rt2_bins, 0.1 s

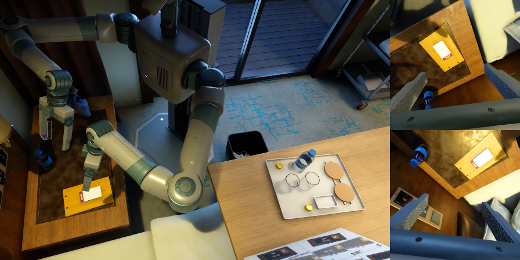R 585 -122 858, 48 10 -87, -17 99 2, 116. L 569 77 813, 31 -14 -94, 76 63 16, 128. Base. Camera 667 593 1769, -47 -31 -83, -65 75 9

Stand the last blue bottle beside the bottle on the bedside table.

0 124 129 148 128 124 135 13 125 133 143 122 124 148 0 128 128 128
